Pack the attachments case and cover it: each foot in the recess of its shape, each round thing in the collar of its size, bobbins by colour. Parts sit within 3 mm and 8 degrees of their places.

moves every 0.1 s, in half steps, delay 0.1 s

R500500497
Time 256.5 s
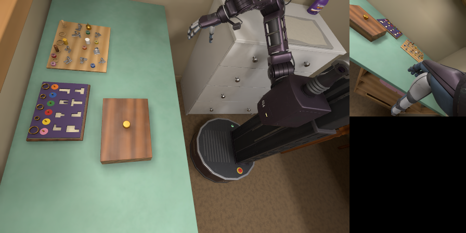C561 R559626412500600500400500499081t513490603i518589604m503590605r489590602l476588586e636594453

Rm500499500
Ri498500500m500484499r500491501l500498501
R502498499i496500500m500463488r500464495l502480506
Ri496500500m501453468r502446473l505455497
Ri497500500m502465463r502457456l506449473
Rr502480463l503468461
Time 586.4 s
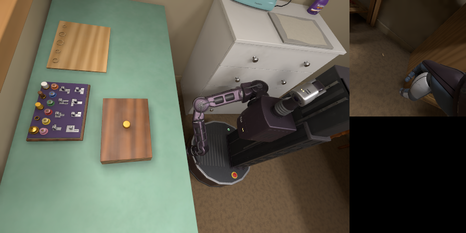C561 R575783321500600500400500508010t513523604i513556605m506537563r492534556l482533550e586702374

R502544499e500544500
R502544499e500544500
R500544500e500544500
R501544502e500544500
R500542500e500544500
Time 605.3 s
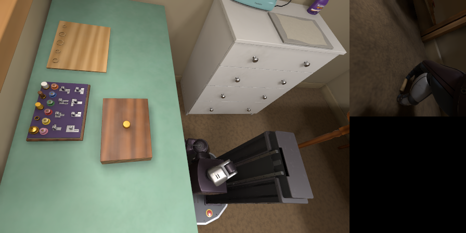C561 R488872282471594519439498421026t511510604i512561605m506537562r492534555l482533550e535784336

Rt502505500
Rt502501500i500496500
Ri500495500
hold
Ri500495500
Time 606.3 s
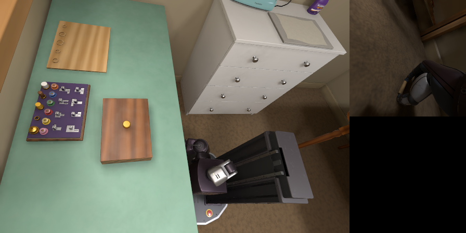C561 R488871281471594519439497421023t512510604i512554606m506537562r492534555l482533550e535785336

R501500502t501508500i501492498r500500497
R500498500m500500497l501500498
R500492500m500500497r500500498l500500498
R500486500i501493498
R500476500i501494498r500501499l500501499
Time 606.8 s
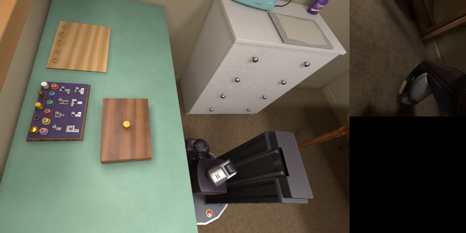C561 R488871281471594519439497421022t512511605i513553606m506537558r492534552l482533547e535784337

R500470500
R500462500
R500460500e482464513
R500472500e487474507
R500488500
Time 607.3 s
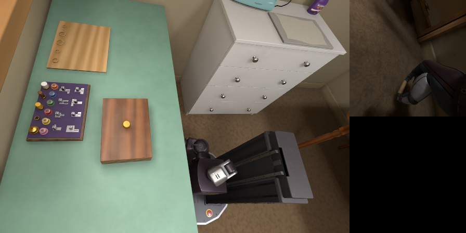C561 R488862281471594519439497421022t512511605i513553606m506537557r492534551l482534546e532779340

hold
hold
hold
B497499500
B489497500
B477495500
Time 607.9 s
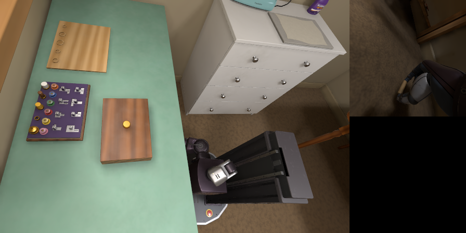C561 R489862281471594519439498421022t512511605i513553606m506537557r492534551l482534546e532777340

B465492500
B455489500
Rt499507499 B447487500
B441486500
B437485500
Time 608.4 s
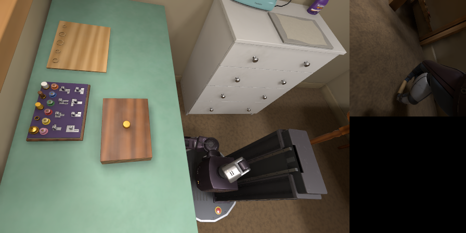C561 R508862286471594519439497421022t512511605i513553606m506537557r492534551l482534546e551777345

B436484500
B437485500
B442486500
B447488500
Rt502507500 B456489500
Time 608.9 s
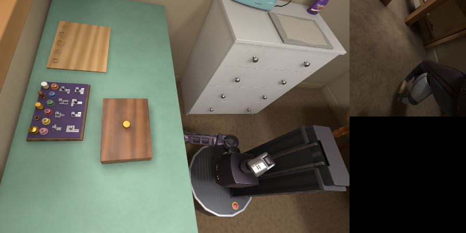C561 R541862293471594519439497421022t511511604i513553606m506537557r492534551l482534546e584777352

B466492501
B478495500
B490498500
hold
hold
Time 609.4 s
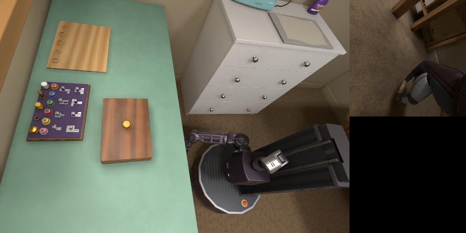C561 R557862297471594519439497421022t512511605i513553606m506537557r492534551l482534546e600777355

hold
hold
R500482500500504500500
R502460499500506500500
R503436500500510500500
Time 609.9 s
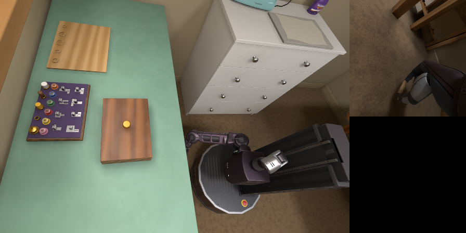C561 R557861297471594519438497421022t512511605i513553606m506537557r492534551l482534546e600777356

R507420503500514500500
R511410505500518500500e484442522
R515404504500518500500e484438519
R519402506502518499500e487438519
R522402506502518499500e490442517
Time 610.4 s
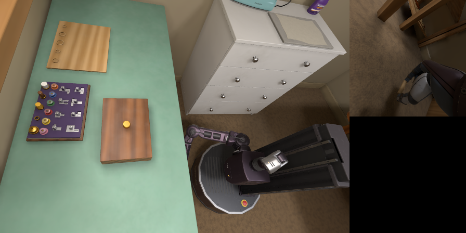C561 R559841297474594522429497429022t512511605i513553606m506537557r492534551l482534546e596764361

R525402507502518499500e493444517
R527404507500518500500t500508499r499500499e495446514
R530404510500518500500l500500499e495438511
R531404509502518499500e492416496
R531404509502518499500
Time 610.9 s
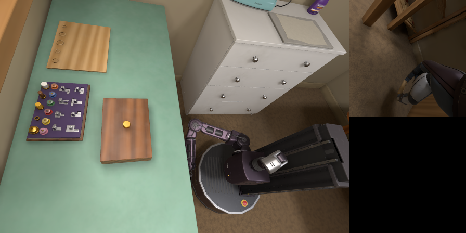C561 R565817300477594526419497441022t512511605i513553606m506537557r491534551l482534546e595750366

R533406508502518499500e499374471
R534408510502518499500e509354464
R533404511503520500500e522346462
R533406511502520499500e538360467
R533404511502520499500e554360466
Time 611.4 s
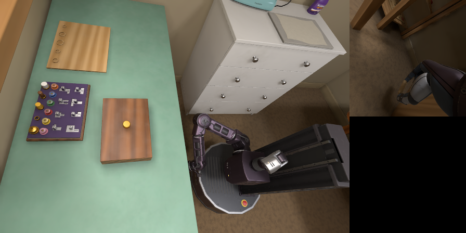C561 R573794302482594529411497454022t512511604i513554606m506537557r491534550l482534546e596721361

R531406509502518499500e565370470
R527412507500518500500e564396483
R522426506500514500500e551430495
R515444504499512498500e537458503
R508468501
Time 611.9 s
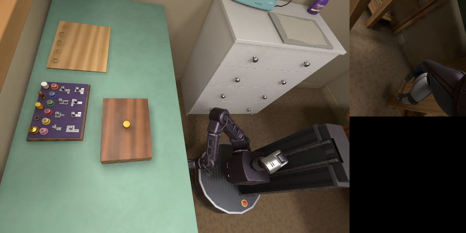C561 R581772305486594532406497467022t512511604i513554606m506537557r491534550l482534546e610693356

hold
R502498499
hold
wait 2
R500494500
R500486500e500486497
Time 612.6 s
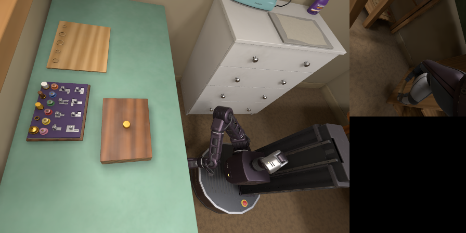C561 R582768305487594532405497470022t512511604i513554606m506537557r491534550l482534546e612690356

R499478498e498478497
R500472497e498470497
R502468499e499468498
R502458499e500460500
R500452500e500454500
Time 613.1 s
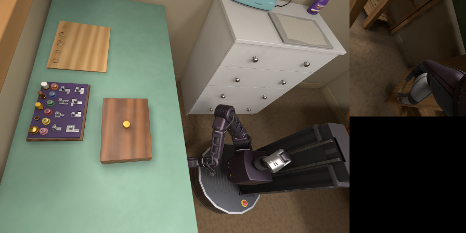C561 R582762305487594532405497470022t512511604i513554606m506537557r491534550l482534546e612684356

R500448500e503450500
R500442500e507448503
R500444500e504452502
R499450498e500454500
R502456499e499456498
